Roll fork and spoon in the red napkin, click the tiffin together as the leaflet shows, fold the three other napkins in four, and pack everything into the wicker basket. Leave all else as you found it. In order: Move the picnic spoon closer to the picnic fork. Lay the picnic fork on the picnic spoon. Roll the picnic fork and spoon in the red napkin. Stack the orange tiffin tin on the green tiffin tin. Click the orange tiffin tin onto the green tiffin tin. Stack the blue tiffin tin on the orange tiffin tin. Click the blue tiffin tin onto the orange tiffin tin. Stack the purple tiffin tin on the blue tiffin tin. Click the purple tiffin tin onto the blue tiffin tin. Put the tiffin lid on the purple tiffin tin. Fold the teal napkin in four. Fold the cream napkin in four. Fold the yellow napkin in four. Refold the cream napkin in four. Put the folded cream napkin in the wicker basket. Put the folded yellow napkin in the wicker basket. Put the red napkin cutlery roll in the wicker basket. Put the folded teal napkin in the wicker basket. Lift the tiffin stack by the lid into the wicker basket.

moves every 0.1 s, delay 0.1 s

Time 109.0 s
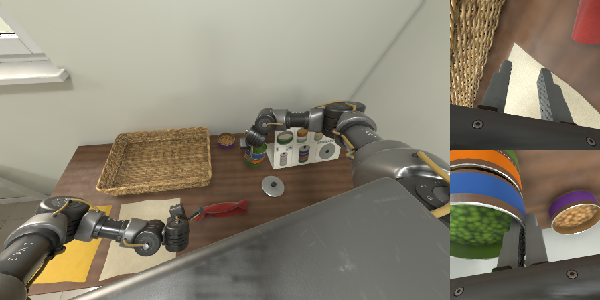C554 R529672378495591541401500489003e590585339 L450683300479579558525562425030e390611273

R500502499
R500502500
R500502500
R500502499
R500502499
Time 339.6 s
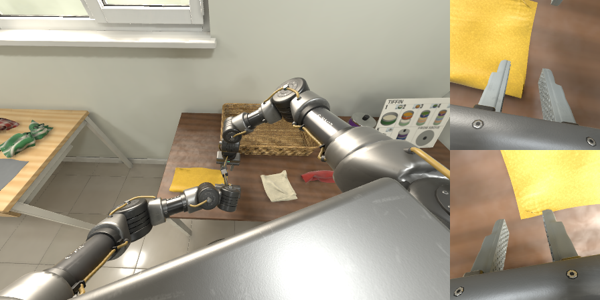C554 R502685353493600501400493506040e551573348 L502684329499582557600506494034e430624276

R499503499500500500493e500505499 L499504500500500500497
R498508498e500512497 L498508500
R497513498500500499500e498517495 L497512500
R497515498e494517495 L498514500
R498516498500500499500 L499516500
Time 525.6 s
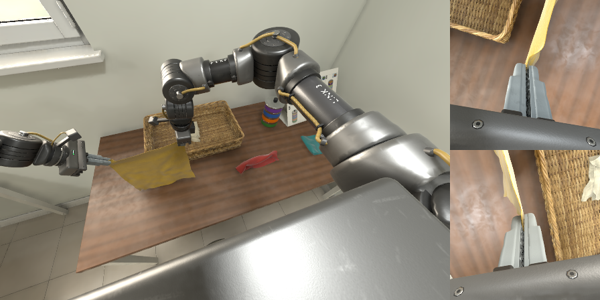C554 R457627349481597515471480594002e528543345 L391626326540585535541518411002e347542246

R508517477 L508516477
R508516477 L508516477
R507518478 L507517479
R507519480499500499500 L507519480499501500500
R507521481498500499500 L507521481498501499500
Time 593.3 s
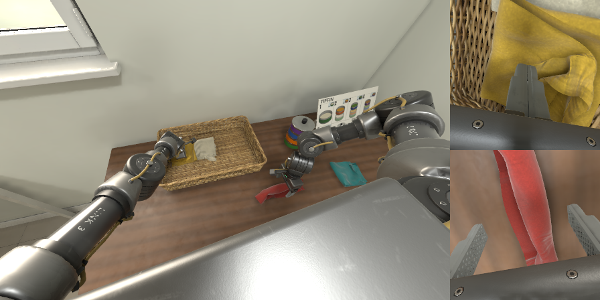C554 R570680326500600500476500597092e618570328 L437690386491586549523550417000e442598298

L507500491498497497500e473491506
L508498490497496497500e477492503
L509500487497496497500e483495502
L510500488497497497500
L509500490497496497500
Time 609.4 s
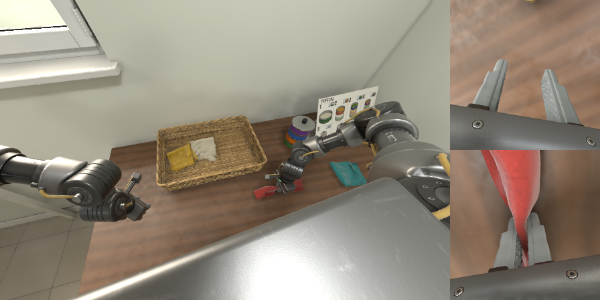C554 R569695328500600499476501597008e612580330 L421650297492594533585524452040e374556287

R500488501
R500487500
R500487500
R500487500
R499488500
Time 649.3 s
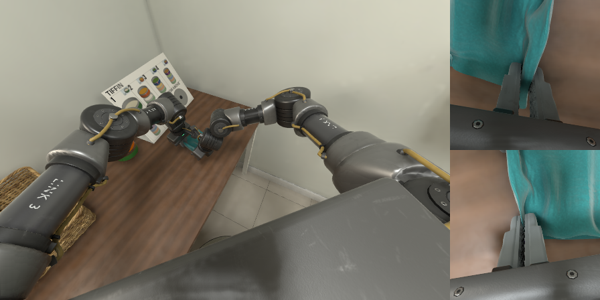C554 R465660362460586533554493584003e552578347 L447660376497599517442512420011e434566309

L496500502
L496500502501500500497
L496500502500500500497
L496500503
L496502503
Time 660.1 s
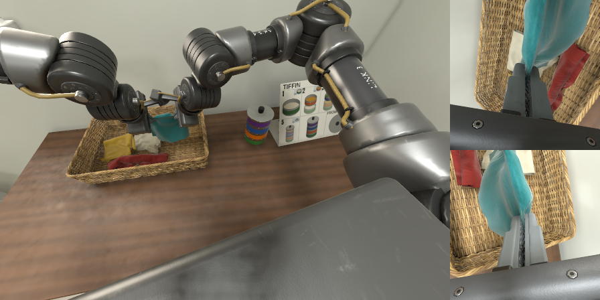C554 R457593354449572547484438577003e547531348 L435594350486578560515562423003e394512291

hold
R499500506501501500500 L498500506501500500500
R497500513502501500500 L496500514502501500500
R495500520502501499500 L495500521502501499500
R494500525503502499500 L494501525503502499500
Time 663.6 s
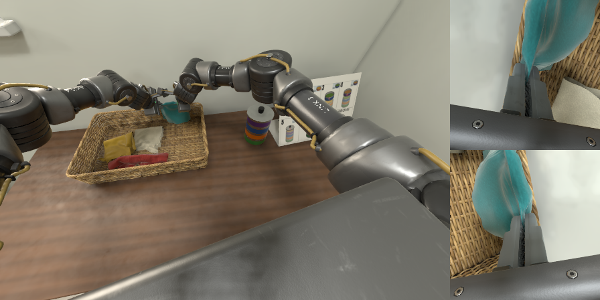C554 R445620407462570560488432572003e528554346 L422622405501573569512568428003e400549303

hold
hold
hold
hold
R500505501 L500504500
R500510502 L500509501
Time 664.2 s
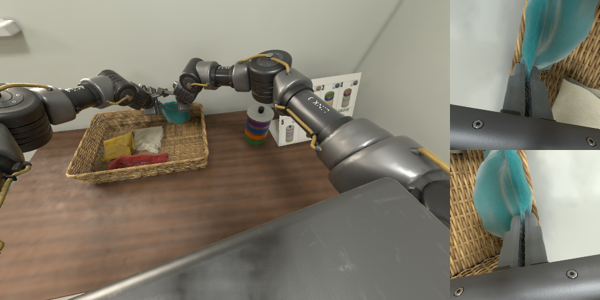C554 R445620407462570560488432572003e528554346 L422622406501573569512568428003e400550303

R500514501 L500514501
R501517500e496508498 L500517500499500500500
R501517496497500499500 L501516495497500500500
R502515492495500499500 L502515490495500499500
R503514488494500499500 L502514487494499499500
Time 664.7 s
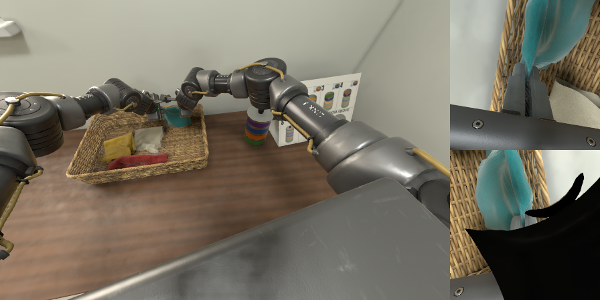C554 R445629406462572558488434574003e527558345 L422631404501575566512566426003e402554304

R503514487493500499500 L502513487494500499500
R503513487493500498500 L503513487493500499500
R503512487494500498500 L502513486493500499500
R502512487494500499500 L502513486493500499500
R502512488493500499500 L502512486494500498500
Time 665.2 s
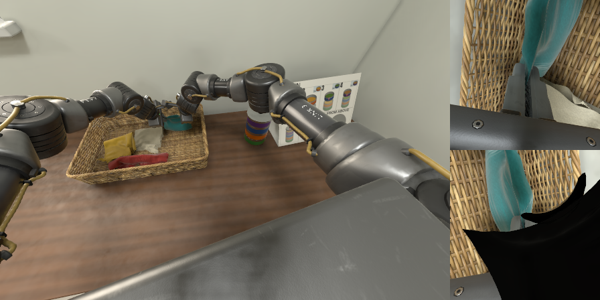C554 R446636400464579549486443581003e527561345 L423638397502582557514556418003e402556304

R502511488493500499500 L503511487494500498500
R503511488494500498500 L502512488493500499500
R503511488494500498500 L502511488493500499500
R502510489493500499500 L502510488493500499500
R502510489493500499500 L502509489494499499500
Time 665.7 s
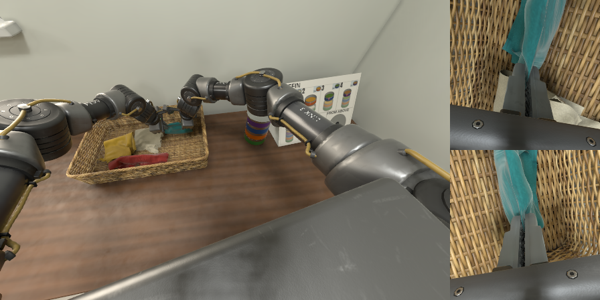C554 R447642393466585539485454588003e526564344 L425645391505588547515546412003e403558304

R502510489493500499500 L502510488493499499500
R502510490494500499500 L502510489493500499500
R502509490494500499500 L502509489493500499500
R502508490494500498500 L502509489494500499500
R502508490494500498500 L502508490494500499500
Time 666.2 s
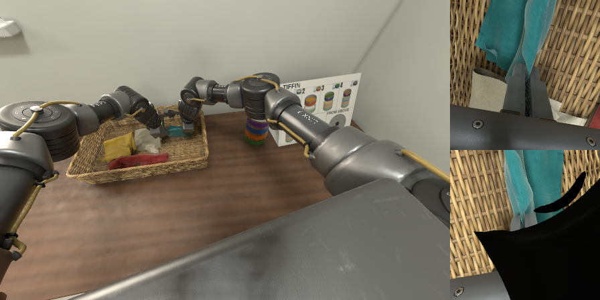C554 R448647388467590528485465593003e525566343 L426650385506593536516534407003e406560305

R501507492495500499500 L501507491495500499500
R501505495496500499500 L501504494496500499500
R501502497 L500502497
R501500499499500500500
hold
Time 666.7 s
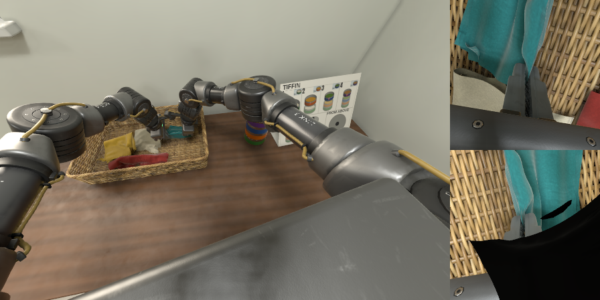C554 R449650385469592522484472595003e522567342 L426653382507595529516528405003e408562305

hold
R500500500
R500500500500500500521 L500500500500500500521
R500500498 L500501498
R501501496499500500500 L500501496499500500500e499495501
R501501495 L501501495e498496501
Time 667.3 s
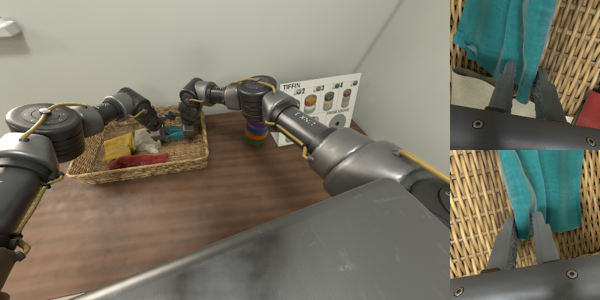C554 R449650384468592521484473595024e523568342 L426653381507595529516528405024e408562305

R501500494499500499500 L502500494499500500500
R502500489498500499500e502496502 L502502488497500499500
R502501482497500500500 L502501483497500499500
R503501480496500500500 L504501480496500499500
R504500480495500499500 L504499479496500499500
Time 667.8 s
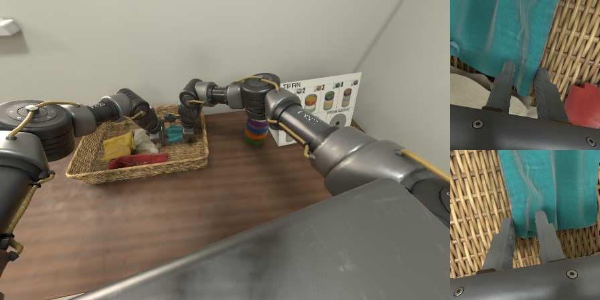C554 R450650378469593518484477596024e525567344 L427653375508596525517523404024e405559304

R504495482 L504495482497501499500
R502490486 L502490486498500500500
R501485491 L502485491
R501481494 L501482494
R501480497 L501481496
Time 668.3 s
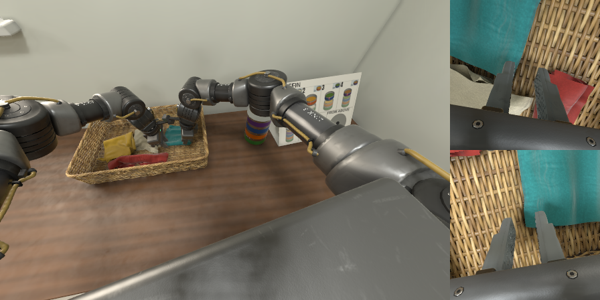C554 R451645371470594514484480597024e529565345 L428648367509597521517520403024e398555302

R500481498 L501480498
R500481498 L500480499500500500500
R500480499 L500480499
R501480499 L500481498e497484498
R500480499501500500500 L500480499501500500500
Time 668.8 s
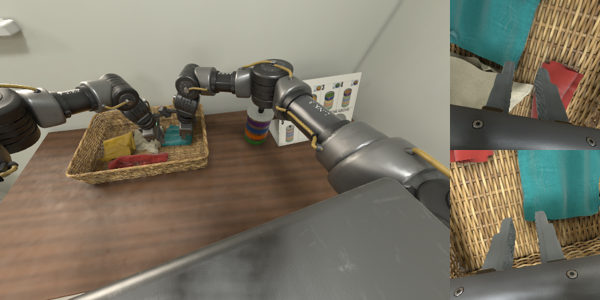C554 R451634370470594514484480597024e530559346 L429638366509597521517520403024e395548301

R500480499 L500480500
R500482499 L501481500
R500489500 L500488500
R500496500
hold
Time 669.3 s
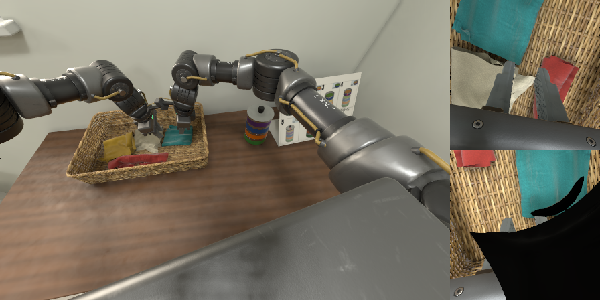C554 R451626369470594515484479596024e531553347 L429629366508597522517521404024e394541300

hold
hold
R500496500e500493500 L500496500e500495500
R500490500e500486500 L500490500e500489500
R500482500e501481500 L500482500e500482500
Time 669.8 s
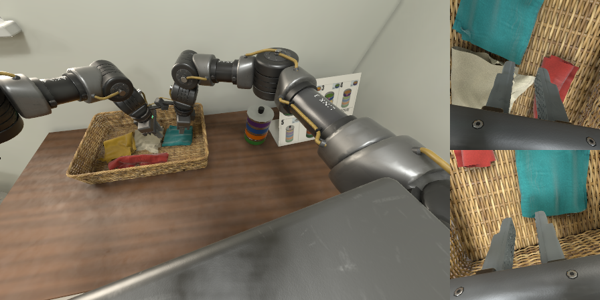C554 R451626369470594515484479597024e531553347 L429629366509597522517521404024e394542300

R500477499e501479500 L500477499e500478500
R500472500e501475500 L500472499e499475499
R500477500e501479500 L500477499e499479499
R500484500e501484500 L500483500e500483500
R500485499e501484500 L500484501e500484500
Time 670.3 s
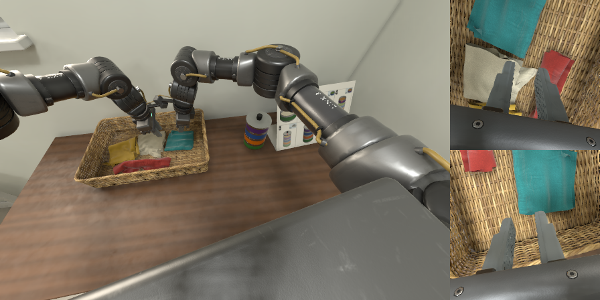C554 R451624370470594515484479596024e531552347 L428627366509597522517521404024e394541300

R500484500e501484500 L500484501e500484500
R500484500e501484500 L501484500e500484500
R500484500e501484500 L501484499e500484500
R500485499e501485500 L500485499e499485500
R500482499e501482500 L500482500e500482500
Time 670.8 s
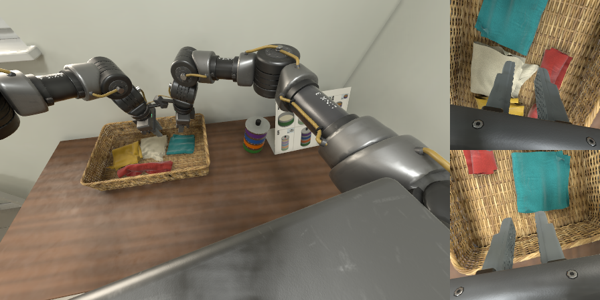C554 R451624370470594515484479596024e531552347 L429627366509597522517521404024e394541300

R500483500e501482500 L500483500e500482500
R500483500e501483500 L500483500e500483500
R500484500e501484500 L500484500e500484500
R500485500e501486500 L500485500e500485500
R500491500e500489500 L500491500e500489501
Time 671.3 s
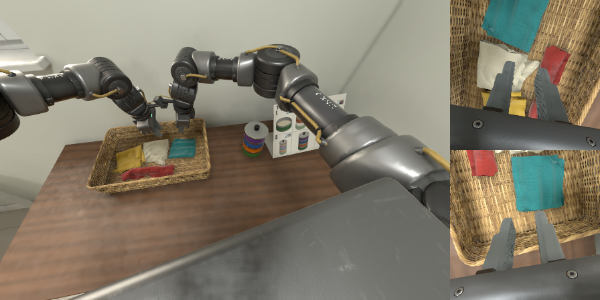C554 R451624369470594515484479596024e531552347 L429627366509597522517521404024e394541300

hold
hold
hold
hold
hold
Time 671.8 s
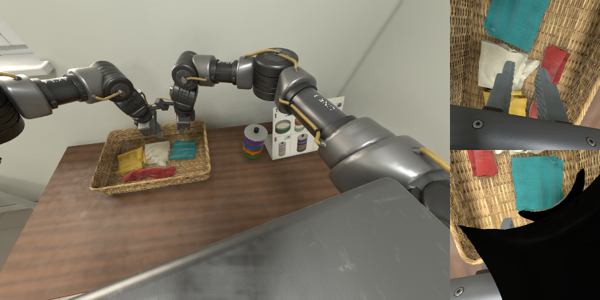C554 R451627369470594515484479597024e531553347 L429630366509597522517521404024e394542300

R512499501499500499528 L494499491501500501540
R525500502498500497500 L486498482501500503540
R537500504497500495500 L480498475501499504540
R544500505497501493500 L477498471501499505540
R547500506496501493500e525484505 L475499468501499505533e484496490
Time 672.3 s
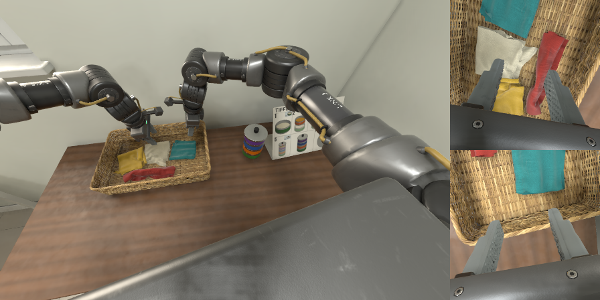C554 R463627371475596512483483597052e537552349 L422629358504597524517523404054e388540296

R547501506496501493500e524475504 L475499466501499505500e474493480
R546501507496501493500e523481503 L476500466501499504500e473495478
R546501508496501493500e522485502 L476500465501498503500e475496478
R546501509497501494500e523486501 L478501465500497501500e476497477
R546502511498500495500e526491501 L479502466500496500500
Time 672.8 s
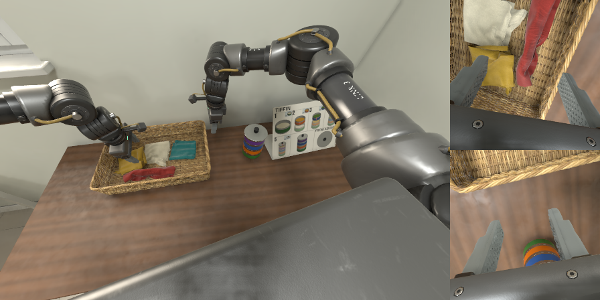C554 R488627375488599506484492598052e551543351 L409629340496596526518526405080e373537285

R546503511498500496500e526495500 L480503466500496499500
R546503512498500496500e525499500 L481503465500496499500
R545503512498500496500e525499499 L481505464500496499500
R543504512498500496500 L482506465500497499500
R544506511498500496500 L483508464499497499500
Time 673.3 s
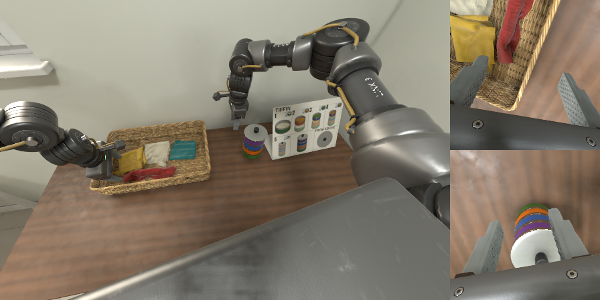C554 R513629381495600502483497599052e565540351 L398631321495596526525527407080e359537270

R544507511499500496500 L483507464499496499500
R543513510499500497500 L484508464500496499500
R540517508 L485508465500496499500
R531517506 L488507471500497499500
R521513504 L492506479500498499500
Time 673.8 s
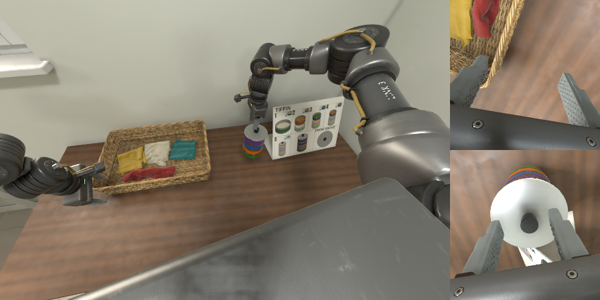C554 R535635386500600500483500599052e577543349 L389635302495596526532526409080e349542253

R510508502 L496504489
hold
R500500501
hold
hold
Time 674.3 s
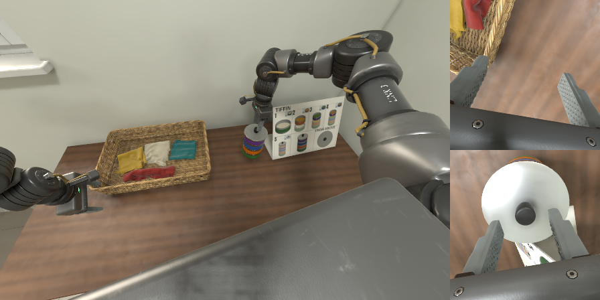C554 R539638387500600500483500599052e581545349 L388636298496597526533526409080e347544246

L500499500
hold
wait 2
R500503500500500500486 L500499500
R501507500
R501512500
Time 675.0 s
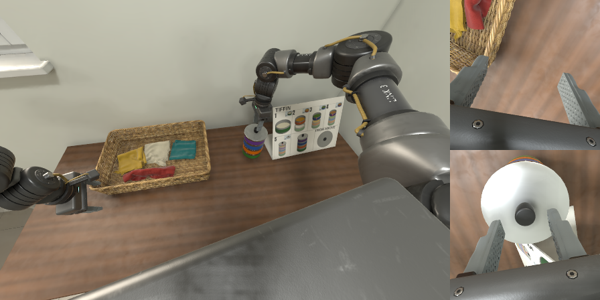C554 R539639387500600500483500599042e581545349 L388636298496597526533526409080e347544247

R500514500
R500515500
R501513500
R501511500e497502501
R500508500e497501501
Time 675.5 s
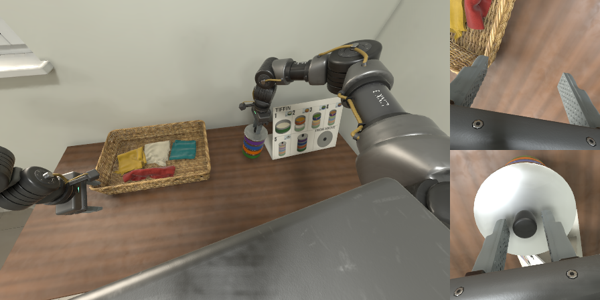C554 R540646387500600500483500599038e580550349 L388636298496597526533526409080e347544247

Re499501501
hold
R500500500
hold
R500500500500500500462
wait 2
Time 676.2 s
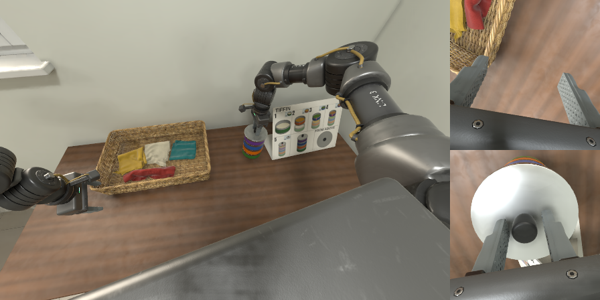C554 R539649387500600500483500599038e579551349 L388637298496597526533526409080e347544247

hold
hold
hold
R500497500
R500495500
R500493500
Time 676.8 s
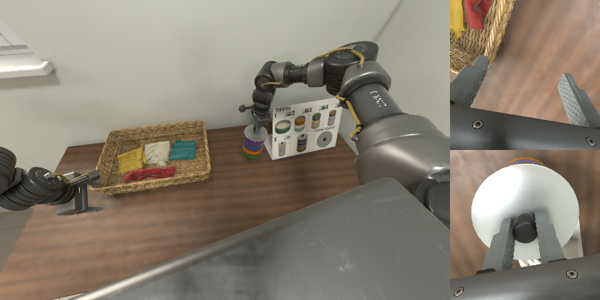C554 R540648387500600500483500599024e579551349 L388637298496597526533526409080e347544247

R500491500
R500490499
R500490499
R500488499
R500489499
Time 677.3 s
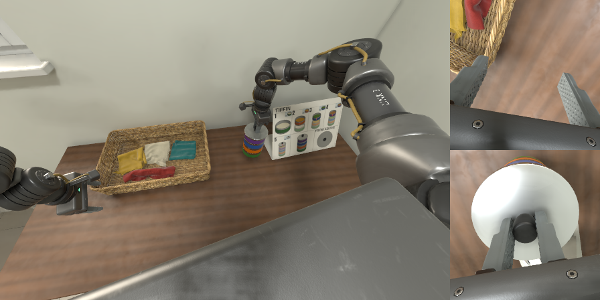C554 R540645387500600500483500599024e579549349 L388637298496597526533526409080e346544247

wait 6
R500496499
hold
hold
hold
R499490499
R498482498
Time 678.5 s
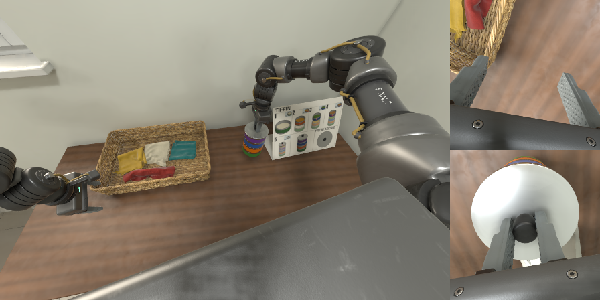C554 R540644387500600500483500599024e580548349 L388637298496597526533526409080e346544246

R495475498
R494472497
R491471496
R489472495
R486474495e492481499
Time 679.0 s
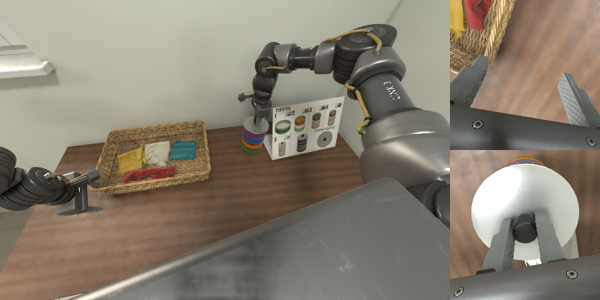C554 R537633386500600500483500599024e580542348 L388637298496597526533526409080e346544246

R484476495e488478499
R482477493e488481499
R479478493e486486500
R478481492e486489500
R478483492e484486499
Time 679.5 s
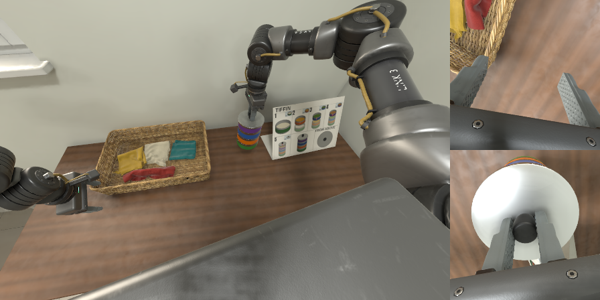C554 R528621383500600500483500599024e574533348 L388636298496597526533526409080e347544246

R477485492e482483498
R476486491e482485498
R476488491e481490499
R475491490
R475492490
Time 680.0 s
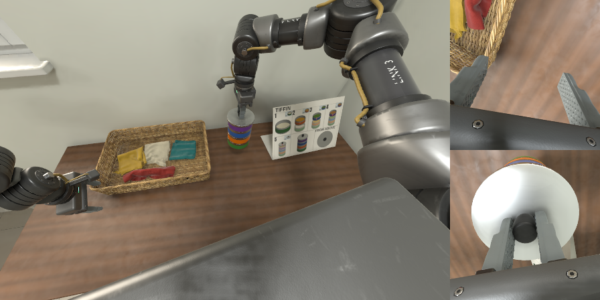C554 R515615379500600500483500599024e565526348 L388636298496597526533526409080e347544246

R475493490
R475494490
R474494490
R474494490e477494497
R475494489e476489495
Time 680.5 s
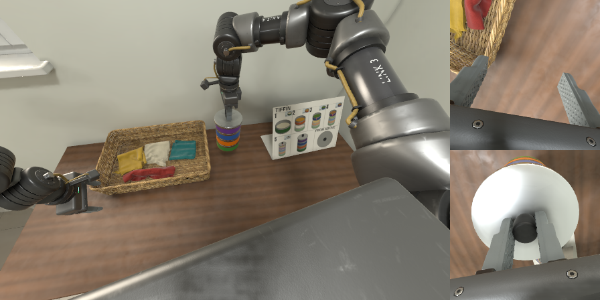C554 R501613374500600500483500599024e554525347 L388636298496597526533526409080e347544246

R475494489e477492495
R475495489e477496495
R475496489e477498495
R475496490e477499495
R475496490e477500495
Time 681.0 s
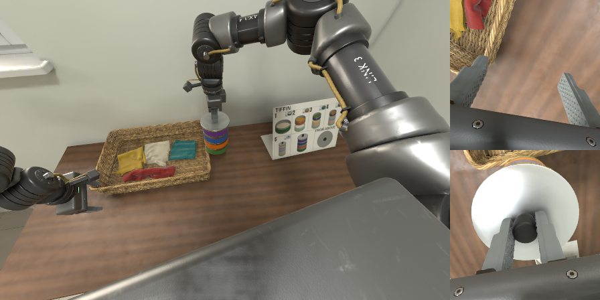C554 R486611369500600500483500599024e539523345 L388636298496597526533526409080e347543246

R474497489e476500494
R475497490
R475497489
R475497489
R475498490
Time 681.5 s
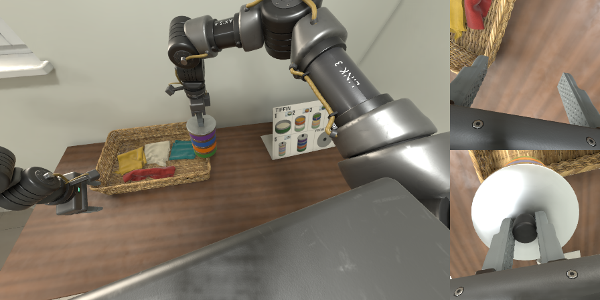C554 R474612364500600500483500599024e529524342 L388636298496597526533526409080e347544246

R475498490
R475498490
R475499489
R476501490
R480508492
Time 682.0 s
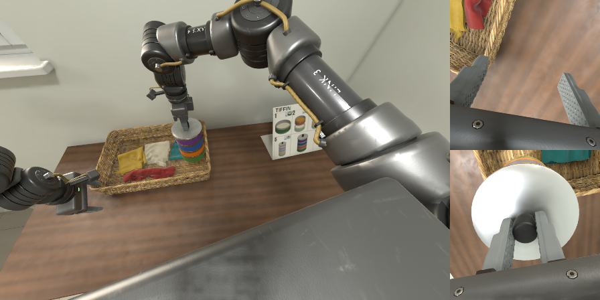C554 R460612359500600500483500599024e516527337 L388636298496597526533526409080e347544246

R485516494
R492522497
R496523499
R499523499
R500523498
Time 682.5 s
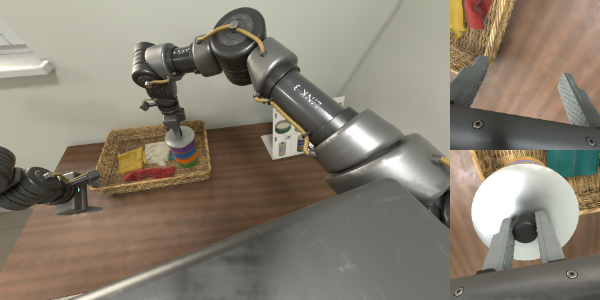C554 R452623357500600500483500599024e508535334 L388636298496597526533526409080e347544246

R501524499
R501523499
R501518499
R500512499
R500504499
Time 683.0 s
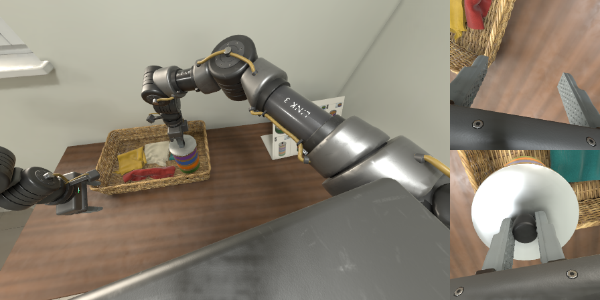C554 R452636356500600500483500599024e506545335 L388636298496597526533526409080e347544246

hold
R501496499
R501497499
hold
hold
R501497500
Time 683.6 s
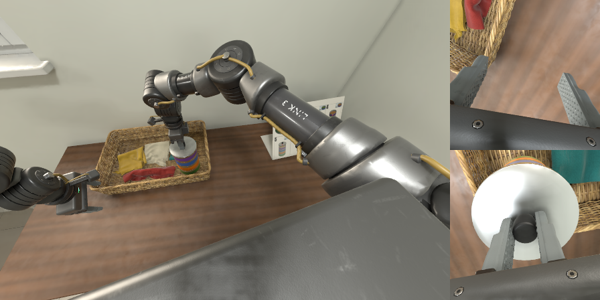C554 R452638356500600500483500599024e506546334 L388636298496597526533526409080e347544246

hold
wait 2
R501501499
R501506500
R501508500
R500507500
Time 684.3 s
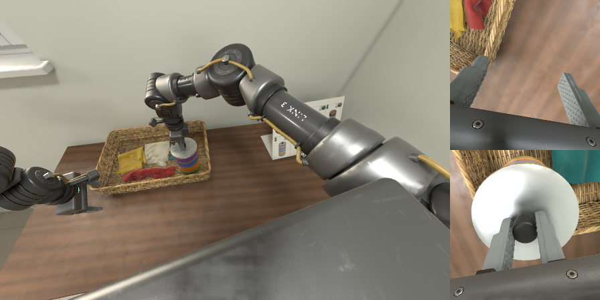C554 R452641357500600500483500599024e506548335 L388636298496597526533526409080e347544246

R500503499
hold
hold
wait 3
R500498499
R500499499
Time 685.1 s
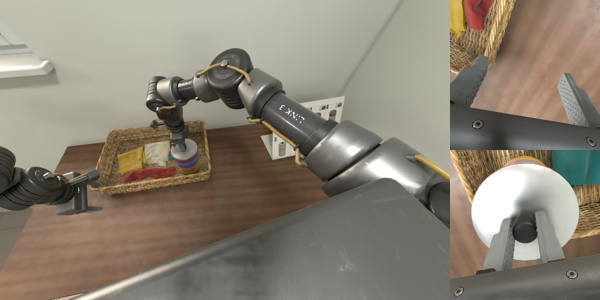C554 R452643357500600500483500599024e505550334 L388636298496597526533526409080e347544246

R501500499
hold
R501499500
R500499500
R500499499
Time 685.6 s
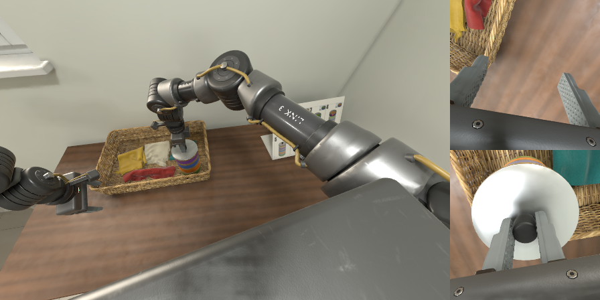C554 R452645357500600500483500599024e505551334 L388636298496597526533526409080e347544246

R500499499
R501499499
R501499499
R501499499
R500499499
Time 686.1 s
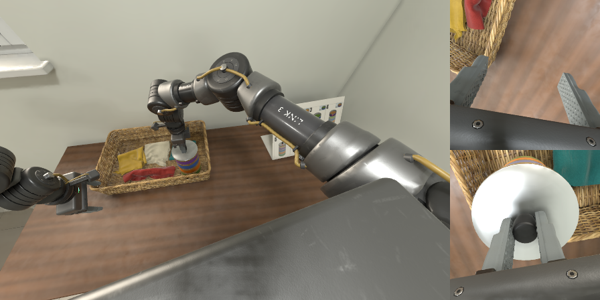C554 R452646357500600500483500599024e505551334 L388636298496597526533526409080e347544246

R500499499
R500499499
R501500499
R501501499
R500497500
